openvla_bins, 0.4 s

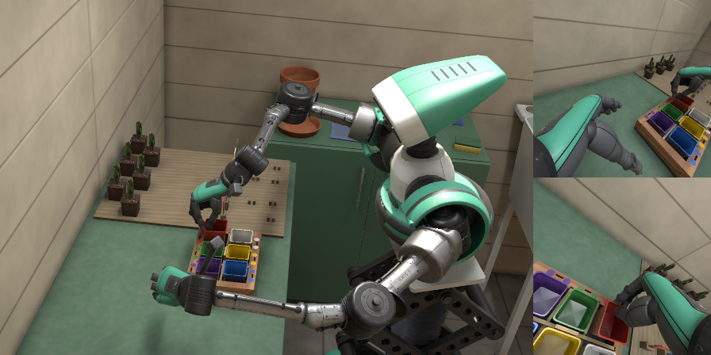R -152 118 1713, -7 86 51, -99 -13 10, 0, tips 14 40 124, 24 52 126, 6 54 125, -10 42 56, -22 41 51. L -167 232 1474, 23 29 93, 91 27 -31, 96, tips 15 12 123, 21 -106 124, 4 -106 125, -13 -107 122, -28 -104 102. Base. Camera 1964, 7 -85 -52

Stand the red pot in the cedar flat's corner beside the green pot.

127 142 137 127 133 133 0 128 128 128 128 128 128 128 128 128 128 128 128 128 128 128 128 128 128 128 128 128 255 128 128 128 128 128 128 128 128 128 128 128 128 128 128 128 128 128 128
